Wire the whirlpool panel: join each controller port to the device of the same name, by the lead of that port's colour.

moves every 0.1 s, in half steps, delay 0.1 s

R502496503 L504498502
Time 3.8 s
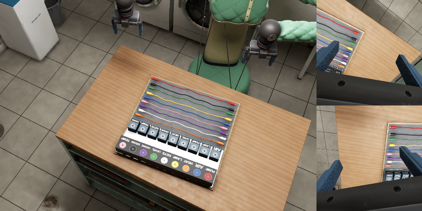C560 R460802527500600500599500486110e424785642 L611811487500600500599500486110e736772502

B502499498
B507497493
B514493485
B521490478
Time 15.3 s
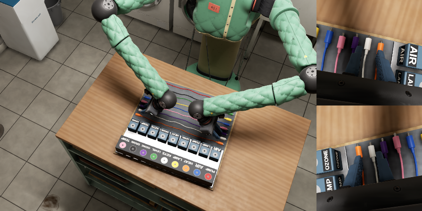C560 R476876464444580523538500593027e437768537 L572877425556580478462500407024e657780446

R488518510505500513500 L520518496495500487500
R482522511505500513500e520518472 L518524495495500487500
R482524511505500513500 L517524496495500487500
R488520508505500510500 L514520497495500490500
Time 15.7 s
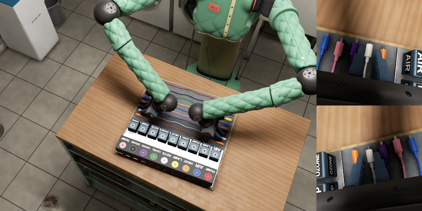C560 R473881466437574526538500592018e439769533 L576881424562574475462500407018e655782445

R495514506503500506500 L510514498497500494500
R499504504
hold
R499502504500500500483 L504504501500500500482
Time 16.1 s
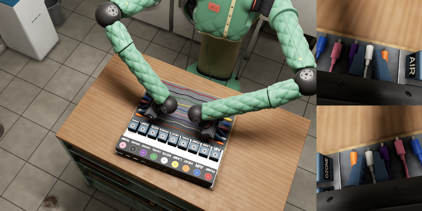C560 R472883466435571527538500592017e441771531 L577883424565571473462500407018e652783445

hold
hold
R499502501
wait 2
R500492500 L503484500
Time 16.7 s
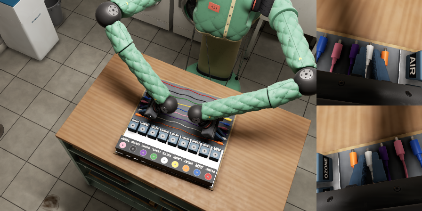C560 R472883466435571527538500592012e441771531 L577883424565571473462500407012e652784445

R503480500499502499500 L503462500501500501500e503482503
R506460500493504496500 L501430499502500507500e516464506
R509446502487508493500 L499408501505500513500
R511440502481512488500 L496396499506500520500
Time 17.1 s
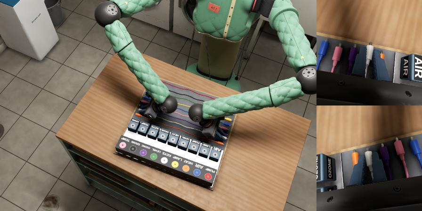C560 R472881466436572527539501592012e440769533 L577877423564572474462500407012e655779446

R513446501477516484500e477486531 L493400493509500525500
R513452495472518483500 L488414489512500528500
R514460494472520483500 L485424484512500528500e539488508
R512462492474520481500 L482432478511500529500e531492507
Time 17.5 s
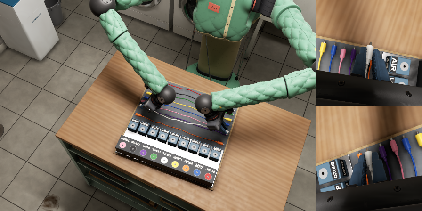C560 R475869466446582520549511586012e434764541 L575857422551583479462500407012e667771449

R514462494472520480500 L476432475513500531500e527496506
R514462497471518481500 L475436474513500531500
R515464495471518481500 L471440473511500529500
R517466491472518483500 L466448466511500529500
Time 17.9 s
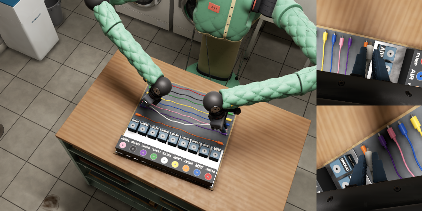C560 R478862464460591509563520575012e427762551 L571844416532594487462500407012e675769451

R515468487472520483500 L460456463511500529500
R516470485471520481500 L457464458511500529500
R516474482471518481500 L453470457511500529500e477522490
R516474480471518481500 L447474457513500531500e468526487
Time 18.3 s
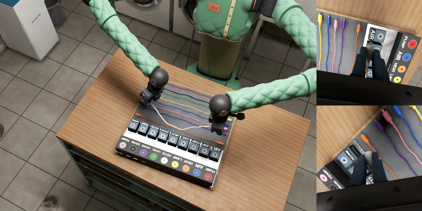C560 R481856461472596495575525561012e422764559 L563834408512599495462500407012e677772451

R518478478472518483500 L445480460511500529500e464532486
R516482474471520481500 L442490460511500532500e463542485
R513488471471520481500e489520509 L442496460511500532500
R512492470471518481500 L442502463511500529500
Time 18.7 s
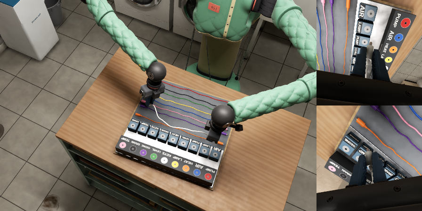C560 R484852456483596478586526544012e418766565 L551831399490599504462500407012e673776449

R511494467471518481500 L438508467511500529500
R510498466471518481500 L435514470511498529500
R508502464471518481500 L437518471511498532500
R508504464472518483500 L437522480510500531500
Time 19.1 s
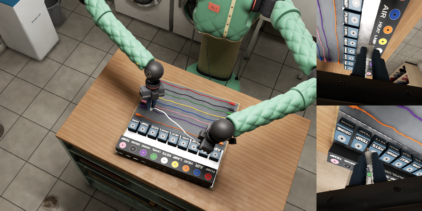C560 R486851448491591461594521527012e415771568 L538833391469594513462501407012e666786446

R508508464471520481500 L437528483510500531500e447562489
R507510466471520481500 L436534487513500531500e443564491
R506512464472518483500 L435538491513500531500
R504518460472518483500e499548483 L429548497511498529500
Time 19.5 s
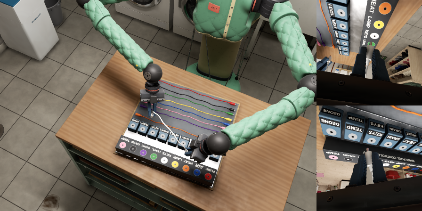C560 R487853441496583444599511510012e413779569 L524839387450584521462500407012e659797445

R503526459475516485500 L428556504510498525500
R504528463480512489500 L434558513506500520500
R502528472488506495500 L447554516503500511500
R502526480494502497500 L461548519
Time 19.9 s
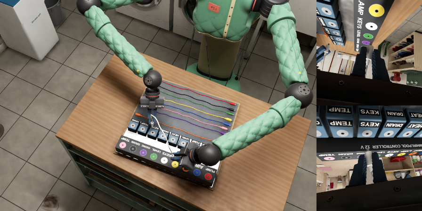C560 R488859431497572430600501497012e413790566 L508852388436572527462500407012e649814444

R502520489 L471540517500500503500e453530503
R504516496 L485528513
R504510498 L492518509
R503506500 L497508506
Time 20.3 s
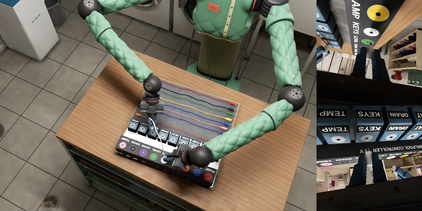C560 R488864429498571429600500497012e413792564 L502860390434570527462500407012e646817445

hold
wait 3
L504496501
R504496501
L504496501
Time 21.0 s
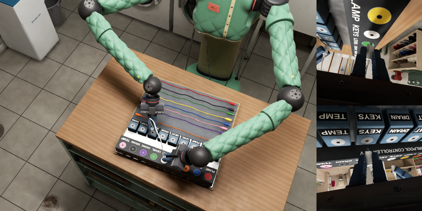C560 R488865429498571429600500497012e413793564 L501862391434571527462500407012e646817445

R504496501 L504496501
hold
hold
R503504503 L503504503
R503512503500502500500 L502514504
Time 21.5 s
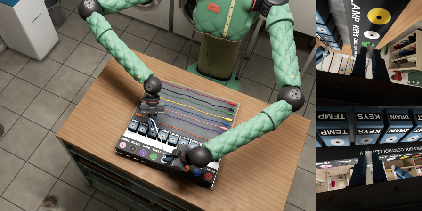C560 R488865428498571429600500497012e413793564 L502862391434571527462500407012e646817445

R503518503 L502518504
R503518500 L501516501
R501518501e508514486 L501518501
R503518503e508510486 L503518503e476516502
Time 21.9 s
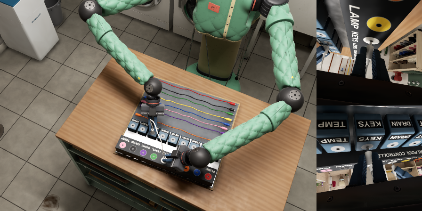C560 R488869428497571429600500496012e414796563 L502866391434570527462500407012e645821445

R503524503 L503524503499498499500
R503524500 L501526501
R503526500 L501528501
hold
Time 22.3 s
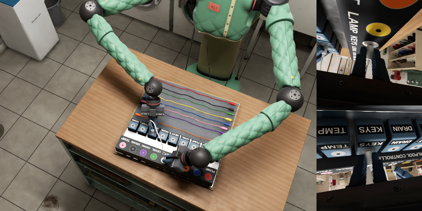C560 R488871429497570428600500496012e414797563 L502867391433570526463499407012e646821445

hold
R501508501 L503508503
R503500503504500501515 L503498503500500497515
R503498503 L503496503
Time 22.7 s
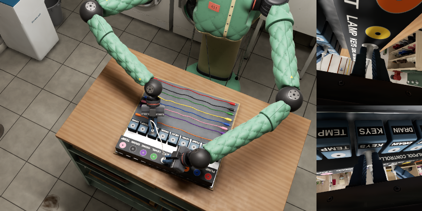C560 R488871429497570428600500496012e414798563 L502868391433570526463500407012e645822445

R504494501
hold
R505490507 L507488504
R503486514 L517478499
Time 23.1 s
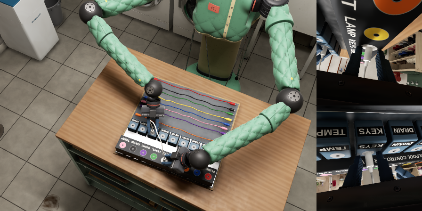C560 R488871428496571429600501496027e414797563 L501868391434570526463500407027e646821445

R502478521 L530464495
R503468532 L542446493e511480497
R506460541501498499500 L555430496500500497500
R505458548506494503500e494470519 L565420509498502493500
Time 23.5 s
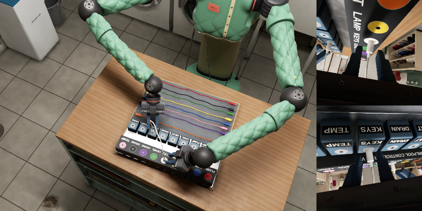C560 R488866434496571429600501496027e411794568 L508860390434571526463500407027e653815445

R504460555512490508500e496462516 L573422521495502487500
R504462555519486512500e498448514 L575430531492500482500
R504470552525482515500 L570442540491500478500
R502474548526480516500 L565454541489500474500
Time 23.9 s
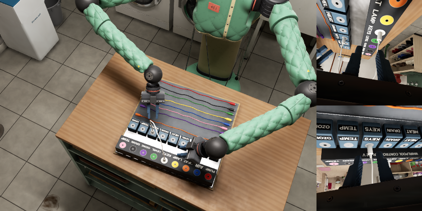C560 R488860443498576435600505502027e410786573 L520846393440577524463500407027e664806445

R502478545528478517500 L561464543489500471500e519440503
R500484544528478517500 L557472544489500471500e513444504
R502486545528480517500 L556474549489502471500e512450505
R502486545528480517500 L559478551490502472500e512460505
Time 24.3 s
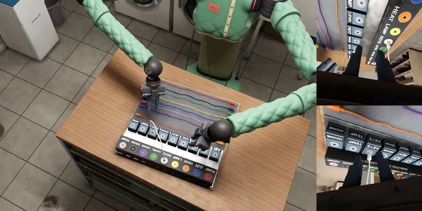C560 R488855453497586450597515520027e411777574 L533839402457589517463499407027e673793447

R502488545528480517500 L559484554490500472500e513464507
R502488545526478519500 L557488556489500471500e510464507
R502492545528478517500 L557492556489500471500e507464507
R502494545528480517500 L556496557489500471500e503470506
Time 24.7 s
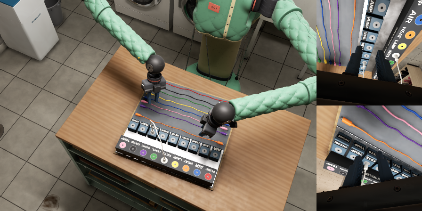C560 R488853462492594466590522537027e413769574 L545836413476597509463499407027e679783449

R499498545529480519500 L556500557489500471500e505468507
R499498545526480519500 L555504556490500472500
R500500544528480517500 L553508557490500472500
R500504544528480517500e523482467 L552514556489500471500
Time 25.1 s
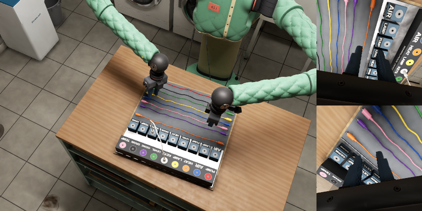C560 R488853471483597483580524555027e416764571 L557836424496600501463499407027e683775452

R500508544528478517500e524482465 L552518556489502471500
R500510541526478519500 L549522556490502472500
R502512540528480517500 L546526553490500472500e480484498
R501516537528480517500 L545532552489500471500
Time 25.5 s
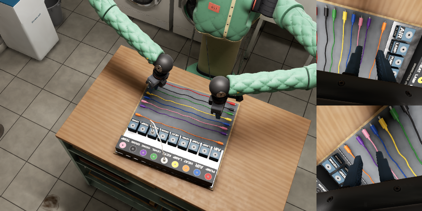C560 R488855480472596498568521571027e420759566 L567840435516599493462499407027e684771453

R500520533528480517500 L540536548489500471500
R500524530526478519500 L536542544490500472500
R500526527525478517500 L533548538490500472500
R501534525526480516500 L531560537488500472500
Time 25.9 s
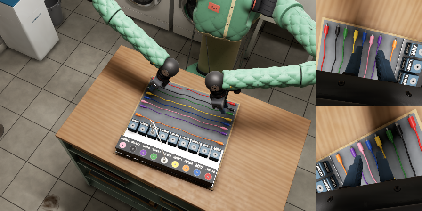C560 R488860487458590513552512585027e426758556 L577849446538591485462500407027e678769452

R501540520526482516500e537514439 L528568534489500474500e443520483
R501542514520484513500e536516441 L521572527492500479500e447528484
R500540508515488511500 L513570518495500485500e453536484
R500538506509494505500 L508564512495500490500e463540485
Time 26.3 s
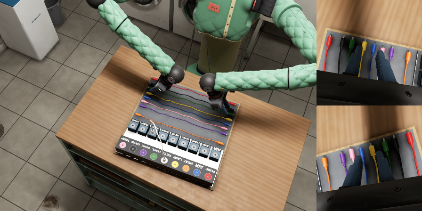C560 R488868490448583521541503591027e431759548 L581862451551583479462500407027e671771449

R502530504503496503500 L505552507e471532490
R500520503 L502536504e483530492
R502514504500500500500 L500524503e488522495
R501506501 L500510503e490516496
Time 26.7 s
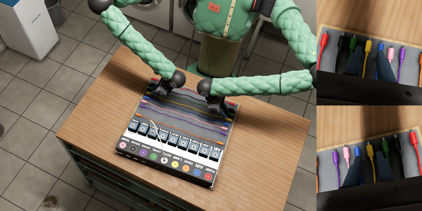C560 R488875491445580522537500593027e433762543 L582874453555580477462500407027e666777447

hold
L501498501
hold
hold
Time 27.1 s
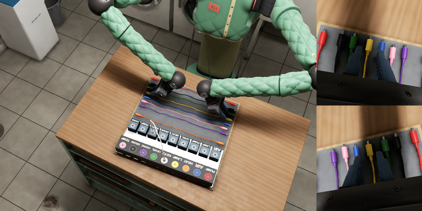C560 R488876491445580522538500593027e433763543 L582876453555580477462500407027e666778447

hold
hold
L499498501
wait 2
R500498503
hold
R495504506502498504494 L507504501498500496494
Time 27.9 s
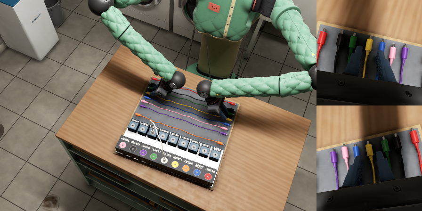C560 R488876491445580522538500593027e433763543 L582876453555580477462500407027e665778447

R484518512505496513500 L518518498495500487500
R476528514506496517500 L525528493494500483500
R478530512506498517500 L524530492494500483500
R485524508505500513500 L518524495495500487500
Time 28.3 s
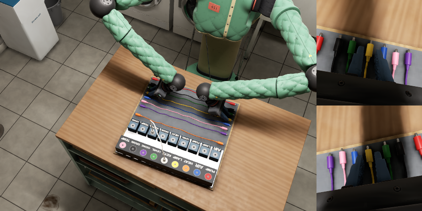C560 R484880493438575524536500593021e435765540 L586880451562575475462500407021e663780446

R490518507503500508500 L511518500497500492500
R496508504 L506508500
R499502504 L503502503499500499500
hold
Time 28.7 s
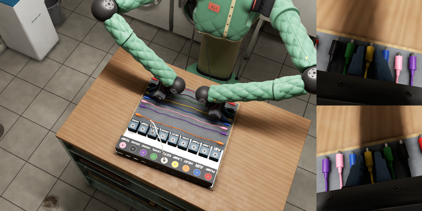C560 R483883494434571525536500593021e437767537 L588883451565571473462500407021e660782446

hold
R497502503500500500479 L501502501500500500479
hold
hold
hold
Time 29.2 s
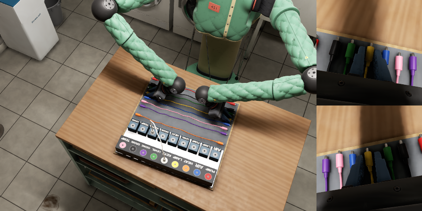C560 R483883494434571525536500593012e437767537 L588883451566570473462500407012e660782446

hold
hold
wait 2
R501486501 L501482501
R503468500497502500500 L500460500500502503500e510480504
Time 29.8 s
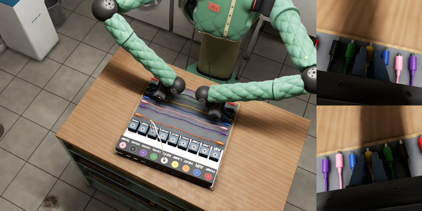C560 R483883494434571525536500593012e437767537 L588883451566570473462500407012e660782446

R511444497493504496500 L499428499502500507500e522460509
R522428493490508493500 L499406499503500511500e537454513
R533422484483512489500 L495394493508500518500e552452518
R539430476478516485500 L491400486511500524500
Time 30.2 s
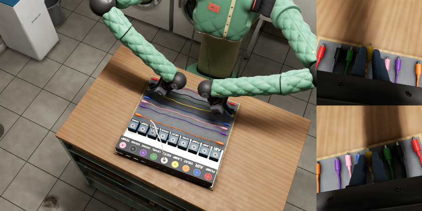C560 R485872492437574524539504592012e436761541 L587868450561575474462499408012e666774448

R543442469475518483500e494486516 L486408476512500528500
R544454461471520481500e496490510 L483420468511500529500
R548462457471520481500 L480428463511500529500
R548466457471520481500 L477434457513500531500
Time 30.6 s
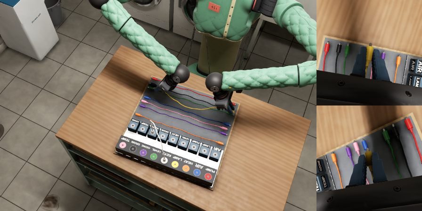C560 R496860484451586515554516583012e434756546 L584849443543589482462500408012e682767453

R552470455471520481500 L471438452513500531500
R552472453469520480500 L470444447513500531500
R552476450471518479500e504510490 L465452443511500529500e510512501
R550480448472518480500 L462460441511500529500e503514497
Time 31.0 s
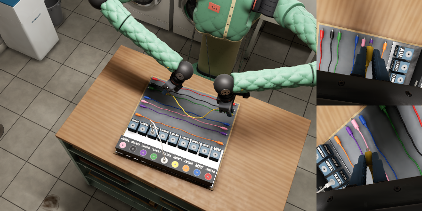C560 R506855473465594502568524569012e434756546 L577837432522597491462500407012e690768455

R550482446471520481500 L456466438511500529500e494522492
R552486444471520481500 L455472437513500531500e488526489
R551488441469520480500 L452478434511498532500
R550490443471518481500 L449482434510498531500
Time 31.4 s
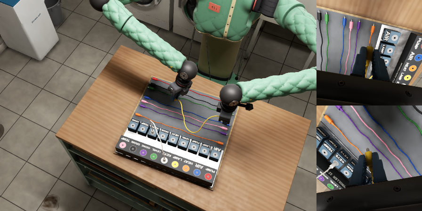C560 R517852461477596487580526553012e436758542 L568832418501600500463500407012e689771454

R547490443471518481500 L448492436511500529500
R549492441471520481500 L445494436511500529500e460540479
R547494437469520480500 L442500439510500531500e457542479
R548494436469518480500 L441504440510500531500e452550478
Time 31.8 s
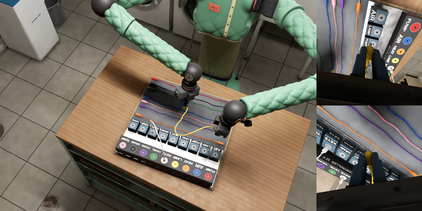C560 R527851449486595472589525538012e437761539 L559831405483598508463501407012e686777452

R546498439471518481500 L441514446511500529500e451554479
R544498437471520481500 L437516447513500531500e445558480
R541502437471520481500 L436522452511498532500e441562478
R540504436471518481500 L435528456510498531500
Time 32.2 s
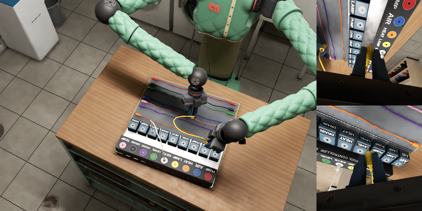C560 R536851435493589454596518520012e441766533 L546834393462591516462501407012e679786449

R540506433468518481500e527550459 L433534463510500531500
R538510429468520481500e528558458 L428540469511500529500
R537514425472518483500e534562455 L421552476511500529500
R534520422477516484500e538568453 L420560486510498525500
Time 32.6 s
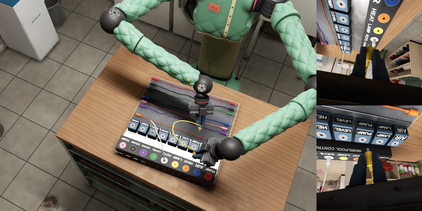C560 R545853421497578437600508504012e446774526 L532842385443579523463500407012e669798446

R528526428483512489500e542560454 L428566499508498518500
R520530443488508495500e539552460 L439560507503500511500
R511530461e530544470 L454550515
R503530476496500499500e522538479 L468540517
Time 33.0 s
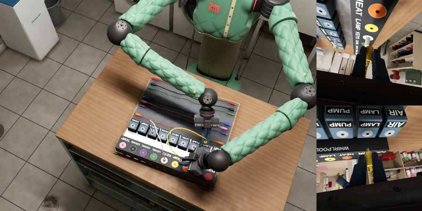C560 R550859406497571430600501496012e453784518 L518855383434571527463500407012e658811445

R501524487e512534487 L479530516
R500518497e509528490 L486522512
R499508501 L495508506
hold
